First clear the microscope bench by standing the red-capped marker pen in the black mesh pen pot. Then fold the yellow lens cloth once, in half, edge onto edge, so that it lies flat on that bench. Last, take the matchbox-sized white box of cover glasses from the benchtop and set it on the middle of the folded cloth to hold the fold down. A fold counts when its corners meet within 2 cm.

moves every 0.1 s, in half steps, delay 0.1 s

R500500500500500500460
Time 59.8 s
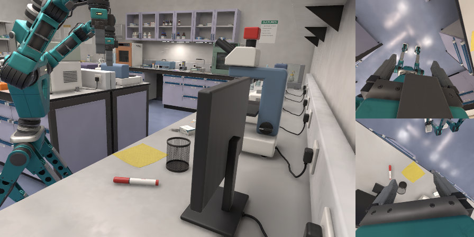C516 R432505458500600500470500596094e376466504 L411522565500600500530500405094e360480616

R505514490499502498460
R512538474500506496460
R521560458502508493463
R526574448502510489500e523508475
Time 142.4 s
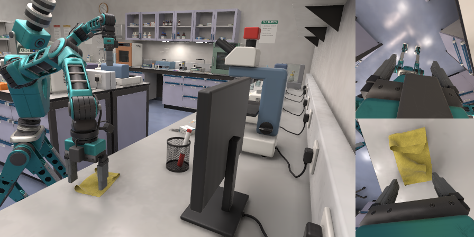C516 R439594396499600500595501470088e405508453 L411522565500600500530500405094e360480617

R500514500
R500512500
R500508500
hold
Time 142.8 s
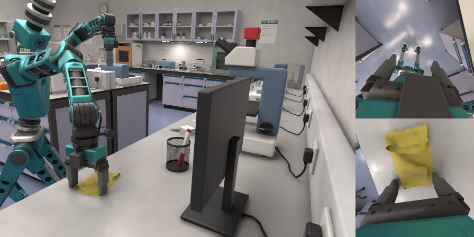C516 R439598396499600500595500470087e405510453 L411522565500600500530500405094e360480617

R500506500501500502500
hold
hold
R500504500501500502494
R500504500501500502490
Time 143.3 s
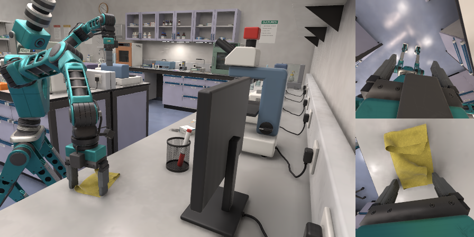C516 R439598396500600500596500470087e406510453 L411522565500600500530500405094e360480617

R503504501
R503504501501500504494
R504504499502500506500
R502502499503500508496
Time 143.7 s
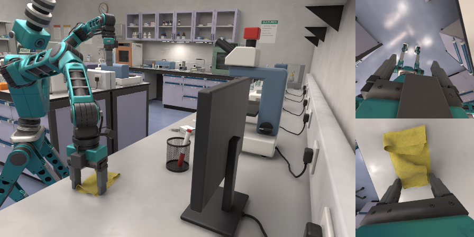C516 R440598396499600500596501471072e406511453 L411522565500600500530500405094e360480617

R502504499503500508500
R504504499503500508496
R504504499
R504504499501500504497
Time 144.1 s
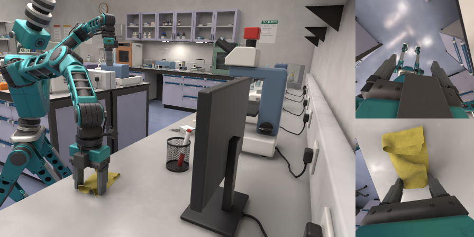C516 R441597396495600501595505471064e406514451 L410522565500600500530500405094e360480617

R504506499
R504506499500500500500
R502506499501502497500
R502506499501502497500
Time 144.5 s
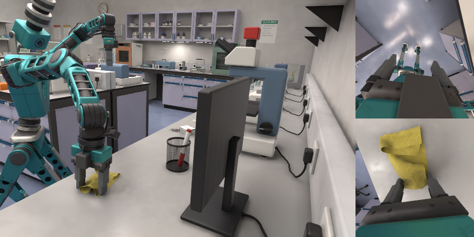C516 R442597395494600501596506471060e406516451 L410522565500600500530500405094e360480617

R500506500499500498500
R500506500
hold
hold
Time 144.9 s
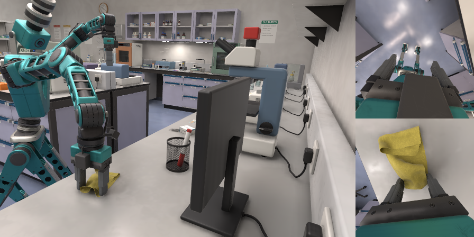C516 R442598395497600501596504471061e406515451 L411522565500600500530500405094e360480617

R498502501
R498496501501500502507
R498484501
R500472500
R500468500
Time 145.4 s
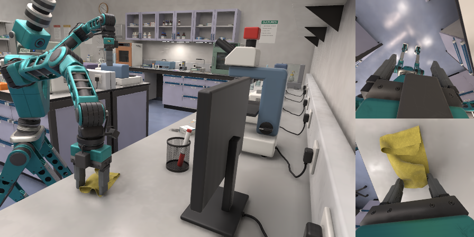C516 R442596395496600501596504471067e406514451 L411522565500600500530500405094e360480617

R500472500
R500484500
hold
hold
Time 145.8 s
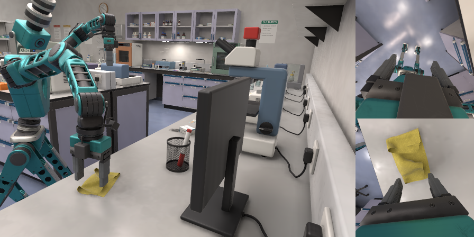C516 R442590395496600501596504471068e405511452 L411522565500600500530500405094e360480617

R500500506500516500488
R499498515500532500500
R499498522499542498500
R500498523497550499500
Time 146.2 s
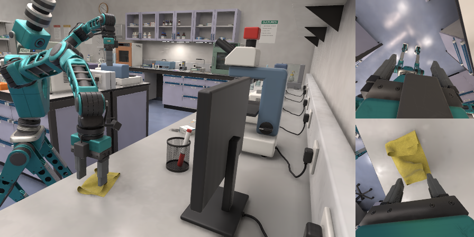C516 R442590397496600502591504459057e406510454 L411522565500600500530500405094e360480617

R499498526498554501500e506486523
R499498526500554500500e505486524
R499498526499554498500
R499498526498552501500
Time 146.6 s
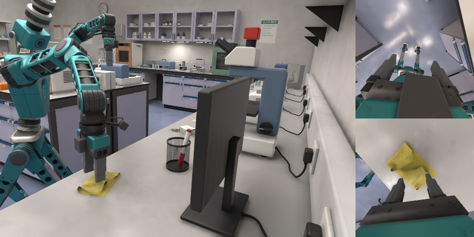C516 R442590402497600502568503427056e407507459 L411522565500600500530500405094e360480617

R499498526498552501500
R499500526499554498500
R499500526499554498500
R499498526498554501500
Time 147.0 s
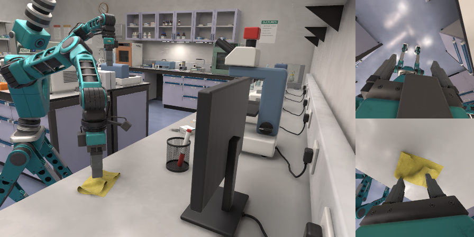C516 R441589408499600501533502406056e409505466 L411522565500600500530500405094e360480617

R498498524498554501500
R500498523500552500500
R500498523500552500500
R498500524498548501500
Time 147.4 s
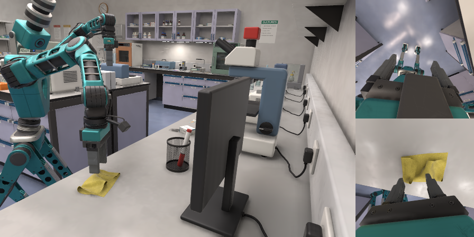C516 R441589414500600501492501400056e411505474 L411522565500600500530500405094e360480617

R499508522498538501500
R502518516499528498500
R502526512500514500500
R501530508500504500500
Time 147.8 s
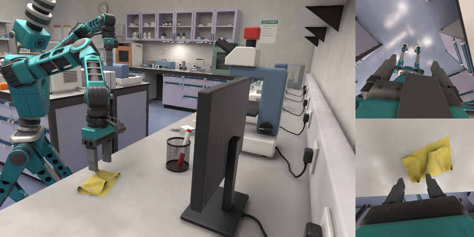C516 R441591418500600500462500407056e412506479 L411522565500600500530500405094e360480617

R501526504
R501520502
R500512500
hold
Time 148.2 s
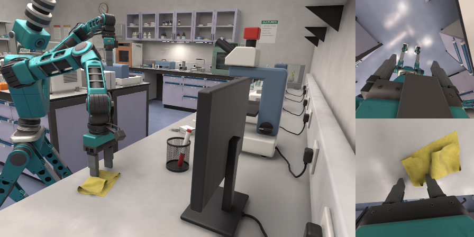C516 R441596420500600500460500408056e413509479 L411522565500600500530500405094e360480617

hold
hold
R503498508
R506496515
R506492517
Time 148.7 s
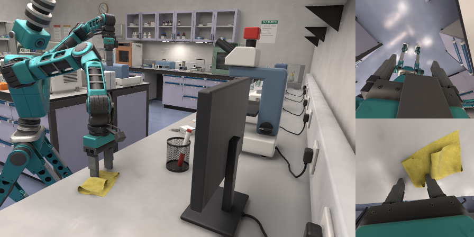C516 R442597420500600500460500408056e413509480 L411522565500600500530500405094e360480617

R506488517
R506486517
R506486517
R508490521
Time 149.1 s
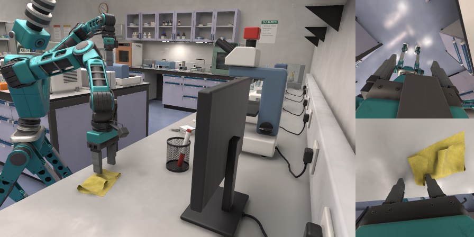C516 R443595424500600500460500408056e413507483 L411522565500600500530500405094e360480617

R509494524
R511498524
R510502522
R508508521
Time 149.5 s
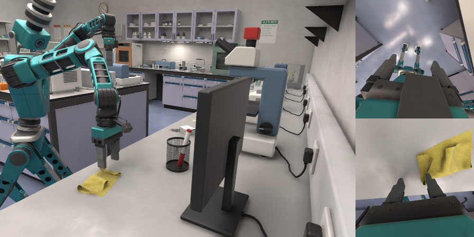C516 R445593429500600500460500408056e413506487 L411522565500600500530500405094e360480617

R506510517
R503506509
hold
hold
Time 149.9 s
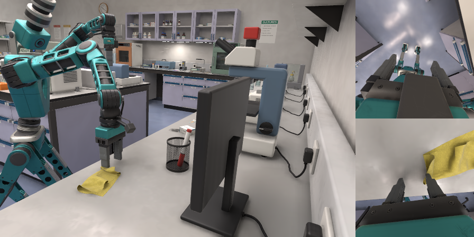C516 R446594432500600500460500408056e413507490 L411522565500600500530500405094e360480617

R501506504
R502510506
R500512504
R500510504
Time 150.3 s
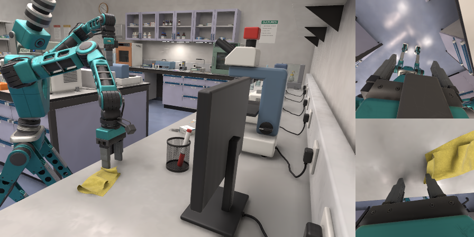C516 R447596433500600500460500408056e413508490 L411522565500600500530500405094e360480617

R500510504
R500508504
R501504508
R501504515
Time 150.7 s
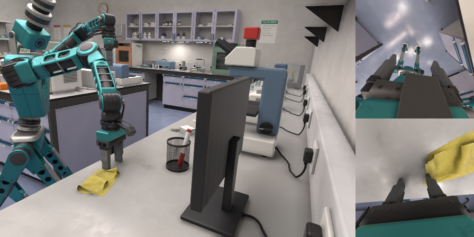C516 R446598434500600499460500408056e413509490 L411522565500600500530500405094e360480617

R501504515
R501502515
R502502516
R501504515
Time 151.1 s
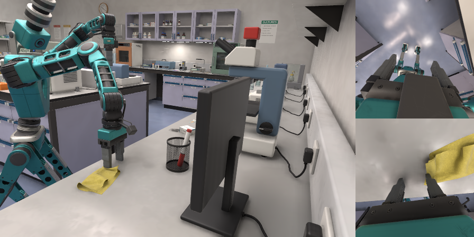C516 R447598437500600499460499408056e413508493 L411522565500600500530500405094e360480617

R499504509
hold
hold
R501480502
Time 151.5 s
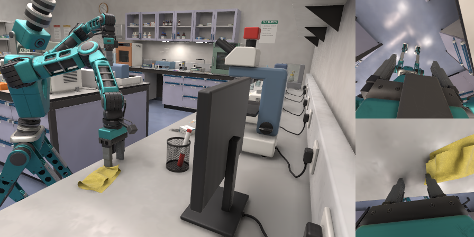C516 R447598439500600499461499408056e413508495 L411522565500600500530500405094e360480617

R499460498
R497460475500498500500
R496470450
R493486430502496499500
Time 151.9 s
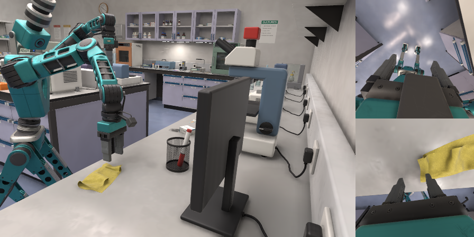C516 R446590435500600499461499408056e412505494 L411522565500600500530500405094e360480617

R492496422
R494500419500496500500
R492500420
R492502426500498500500
